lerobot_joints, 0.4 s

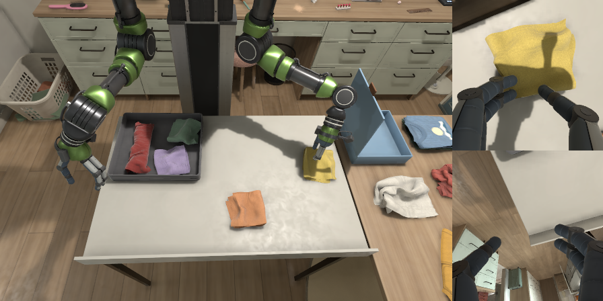R joints 11 -11 112 -36 -80 -80, 465 -351 161, 42 0 -91, 20 98 9, 77, tips 0 -48 145, 12 46 146, -12 46 146. L joints 55 -14 101 40 -80 96, 309 425 64, 0 0 -100, 91 -41 0, 30, tips 0 24 145, 12 -23 147, -12 -23 147. Torso joints 777. Base. Camera 828 35 868, -55 5 -83, 4 100 3
{"right_j1.pos": 11.4, "right_j2.pos": -10.8, "right_j3.pos": 111.6, "right_j4.pos": -35.8, "right_j5.pos": -80.3, "right_j6.pos": -80.5, "right_grip.pos": 61, "right_thumb_x.pos": 0.0, "right_thumb_y.pos": -47.8, "right_thumb_z.pos": 145.2, "right_index_x.pos": 11.5, "right_index_y.pos": 46.4, "right_index_z.pos": 146.4, "right_middle_x.pos": -11.5, "right_middle_y.pos": 46.4, "right_middle_z.pos": 146.3, "left_j1.pos": 55.3, "left_j2.pos": -14.1, "left_j3.pos": 100.5, "left_j4.pos": 40.2, "left_j5.pos": -80.4, "left_j6.pos": 95.9, "left_grip.pos": 24, "left_thumb_x.pos": 0.0, "left_thumb_y.pos": 23.9, "left_thumb_z.pos": 145.4, "left_index_x.pos": 11.5, "left_index_y.pos": -23.2, "left_index_z.pos": 146.6, "left_middle_x.pos": -11.5, "left_middle_y.pos": -22.9, "left_middle_z.pos": 146.8, "t1.pos": 777.0, "forward.pos": 0.0, "left.pos": 0.0, "turn_left.pos": 0.0}

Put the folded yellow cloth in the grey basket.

{"right_j1.pos": 11.4, "right_j2.pos": -10.8, "right_j3.pos": 111.6, "right_j4.pos": -35.8, "right_j5.pos": -80.3, "right_j6.pos": -80.5, "right_grip.pos": 62, "right_thumb_x.pos": 0.0, "right_thumb_y.pos": -48.1, "right_thumb_z.pos": 145.2, "right_index_x.pos": 11.5, "right_index_y.pos": 46.8, "right_index_z.pos": 146.4, "right_middle_x.pos": -11.5, "right_middle_y.pos": 46.7, "right_middle_z.pos": 146.3, "left_j1.pos": 59.6, "left_j2.pos": -15.7, "left_j3.pos": 99.2, "left_j4.pos": 38.8, "left_j5.pos": -70.2, "left_j6.pos": 103.7, "left_grip.pos": 24, "left_thumb_x.pos": 0.0, "left_thumb_y.pos": 24.0, "left_thumb_z.pos": 145.2, "left_index_x.pos": 11.5, "left_index_y.pos": -22.7, "left_index_z.pos": 146.5, "left_middle_x.pos": -11.5, "left_middle_y.pos": -23.4, "left_middle_z.pos": 146.7, "t1.pos": 777.0, "forward.pos": 0.0, "left.pos": -0.2, "turn_left.pos": 0.0}
